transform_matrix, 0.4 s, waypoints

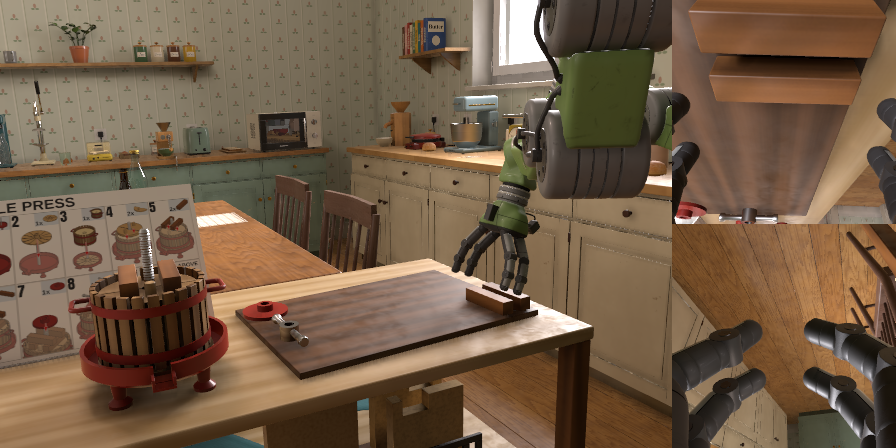R 548 -467 280, 36 -20 -91, 50 86 0, 26, tips 19 -21 146, 18 21 146, -18 21 147, -18 -21 146. L 449 -105 74, 8 39 -92, -98 20 0, 120, tips 18 67 147, 18 -68 147, -18 -68 147, -18 68 146. Base. Camera -209 774 413, 77 -60 -21, -62 -78 -4
right matrix: -0.786 0.502 0.360 0.548 0.459 0.865 -0.204 -0.467 -0.413 0.004 -0.911 0.280; gripper: 0.026; thumb: 0.019 -0.021 0.146; index: 0.018 0.021 0.146; middle: -0.018 0.021 0.147; ring: -0.018 -0.021 0.146
left matrix: -0.179 -0.981 0.080 0.449 -0.901 0.196 0.386 -0.105 -0.395 -0.003 -0.919 0.074; gripper: 0.120; thumb: 0.018 0.067 0.147; index: 0.018 -0.068 0.147; middle: -0.018 -0.068 0.147; ring: -0.018 0.068 0.146
base: 0.000 0.000 0.000

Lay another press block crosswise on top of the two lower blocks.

right matrix: -0.787 0.502 0.359 0.548 0.458 0.865 -0.205 -0.468 -0.414 0.003 -0.910 0.280; thumb: 0.019 -0.021 0.147; index: 0.018 0.022 0.147
left matrix: -0.180 -0.981 0.074 0.451 -0.905 0.195 0.377 -0.097 -0.384 0.001 -0.923 0.045; gripper: 0.119; index: 0.018 -0.069 0.147
